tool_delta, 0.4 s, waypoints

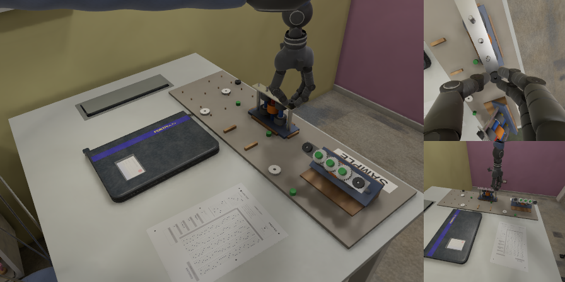R 208 557 833, 4 100 0, 98 -4 17, 12, tips 0 -19 176, 15 16 178, -15 15 178. Base. Camera 705, -4 65 76, 100 7 0

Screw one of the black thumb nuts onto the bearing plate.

R500500495500501461503t500498500i500503500m500502500 B500500500
